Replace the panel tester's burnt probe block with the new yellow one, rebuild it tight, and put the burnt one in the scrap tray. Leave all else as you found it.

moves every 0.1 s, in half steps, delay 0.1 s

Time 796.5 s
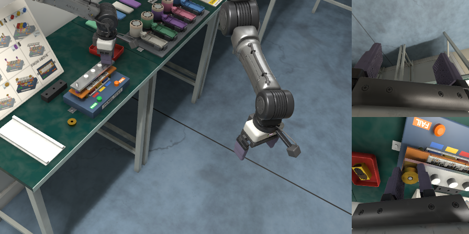C548 R462734517500600500482500402027e396644500 L579708408500600500413500451094e564656488

R502500502500618500500
R502500502500618500500
R502500502500620500500e535460585
R500500500500612500513
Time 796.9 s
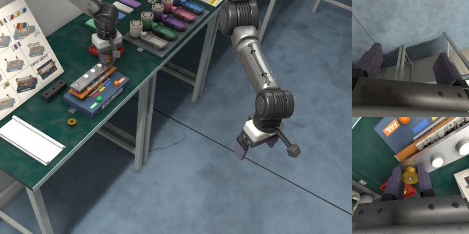C548 R462734517500600500419500441027e399636519 L579708408500600500413500451094e564656488

R500500500500570500500
R500500500500526500500
hold
R500500500
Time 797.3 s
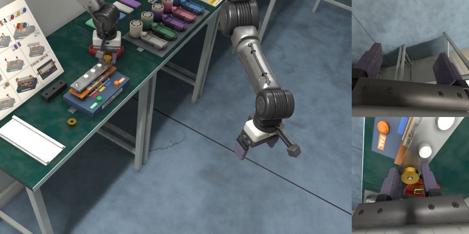C548 R462734517500600500400500491040e405631530 L579708408500600500413500451094e564656488

hold
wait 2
R500478500
R500458498500492500500
R493456485500454500500
